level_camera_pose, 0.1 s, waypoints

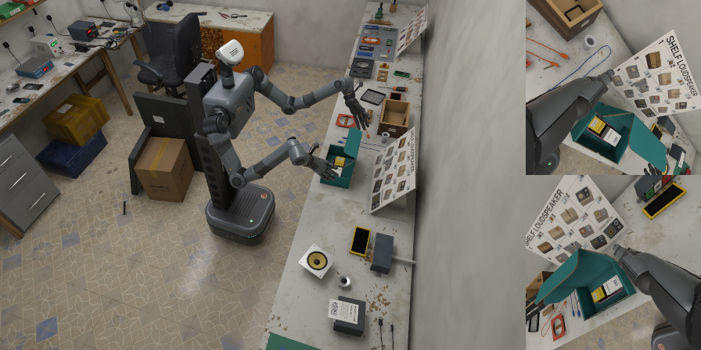R 254 1230 1151, 42 38 82, 52 64 -56, 28, tips 58 103 74, 33 143 97, 6 153 101, -22 144 97. L 457 1213 1407, -14 26 -96, -62 -78 -12, 27, tips 59 -103 74, 33 -141 99, 6 -153 102, -22 -144 97. Base. Camera 2260, -4 76 65, 100 5 0
R564808538542538582552564444028t500500500i500500500m500500500r500500500 L614803602486526404438422488027t500500500i500500500m500500500r500500500 B500500500

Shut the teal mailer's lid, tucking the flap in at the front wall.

R573806532545531584547572448029 L615803601486526404438422488028i500497496
